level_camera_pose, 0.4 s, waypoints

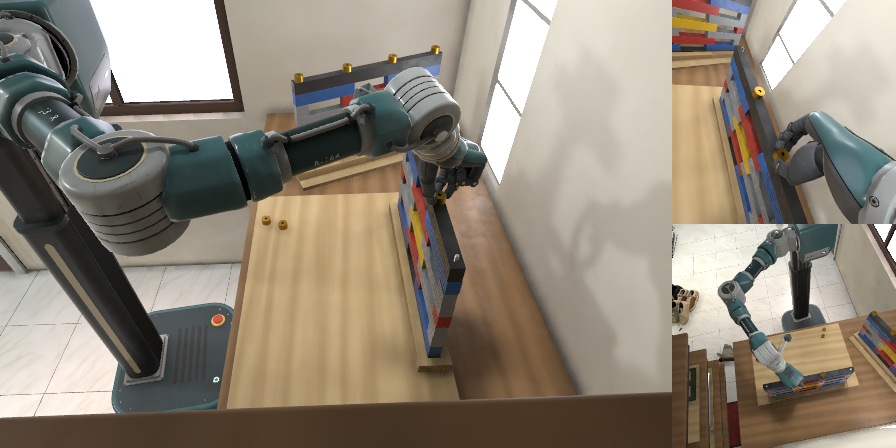R 154 445 525, 0 100 -1, 71 1 70, 14, tips 15 33 124, 23 60 125, 7 63 125, -9 40 60, -21 40 55. Base. Camera 743, -1 70 72, 100 2 0
R538611381500600499571501570014t500500500i500500500m500500500r500500500l500500500 B500500500

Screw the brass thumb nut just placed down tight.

R538611381500600499600500508000t502514496i499494498m499492497r499501496l500501497 B500500499
